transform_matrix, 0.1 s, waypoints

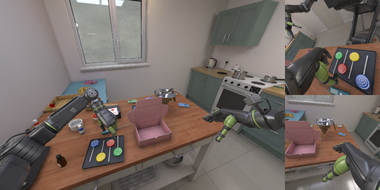R 448 -272 193, 4 50 -87, 100 -8 0, 96, tips 15 -12 123, 21 106 124, 4 106 125, -13 107 122, -28 104 102. L 475 212 87, 0 0 -100, 48 87 -1, 39, tips 15 -10 115, 15 -83 115, 6 -44 75, -10 -40 67, -21 -39 59. Base. Camera 113 5 521, 88 6 -47, 7 -100 0
right matrix: 0.075 0.996 0.039 0.448 0.862 -0.084 0.500 -0.272 0.501 -0.003 -0.865 0.193; gripper: 0.096; thumb: 0.015 -0.012 0.123; index: 0.021 0.106 0.124; middle: 0.004 0.106 0.125; ring: -0.013 0.107 0.122; little: -0.028 0.104 0.102
left matrix: -0.875 0.485 -0.004 0.475 0.485 0.875 -0.005 0.212 0.002 -0.006 -1.000 0.087; gripper: 0.039; thumb: 0.015 -0.010 0.115; index: 0.015 -0.083 0.115; middle: 0.006 -0.044 0.075; ring: -0.010 -0.040 0.067; little: -0.021 -0.039 0.059
base: 0.000 0.000 0.000

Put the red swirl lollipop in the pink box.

right matrix: 0.075 0.996 0.039 0.449 0.862 -0.084 0.500 -0.272 0.501 -0.004 -0.865 0.193
left matrix: -0.880 0.475 -0.002 0.475 0.475 0.880 -0.006 0.210 -0.001 -0.006 -1.000 0.051; middle: 0.006 -0.043 0.076; ring: -0.010 -0.040 0.066
